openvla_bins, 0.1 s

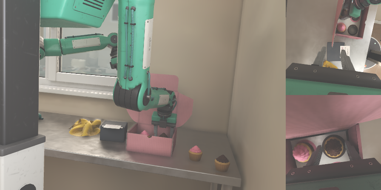R 99 197 1243, 0 89 46, 97 10 -20, 63. L -90 -67 1300, 27 96 6, -22 12 -97, 40. Base. Camera 1187, 7 -99 -14

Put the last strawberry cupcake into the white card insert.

128 111 124 128 128 128 145 128 128 128 128 128 128 93 128 128 128
